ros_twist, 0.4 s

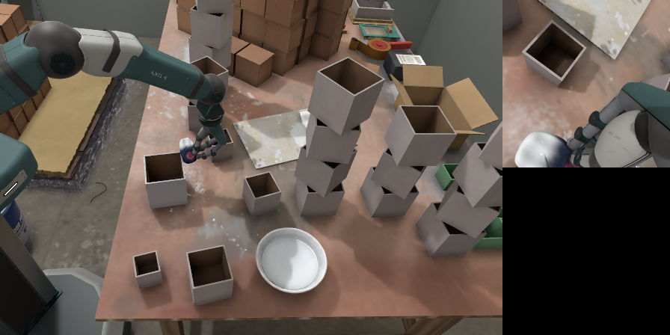R 376 507 909, -48 -36 -80, 63 49 -60, 0, tips 12 36 124, 23 45 124, 5 49 126. Base. Camera 780 -154 1709, -23 63 -74, 91 42 8

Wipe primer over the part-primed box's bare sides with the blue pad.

twist: {linear: {x: -0.003, y: -0.004, z: -0.016}, angular: {x: 0.00, y: 0.00, z: 0.00}}
gripper: {position: 0.000}
thumb: {thumb_x: 0.000, thumb_y: 0.000, thumb_z: 0.000}
index: {index_x: 0.000, index_y: 0.000, index_z: 0.000}
middle: {middle_x: 0.000, middle_y: 0.000, middle_z: 0.000}
cmd_vel: {linear: {x: 0.000, y: 0.000}, angular: {z: 0.000}}
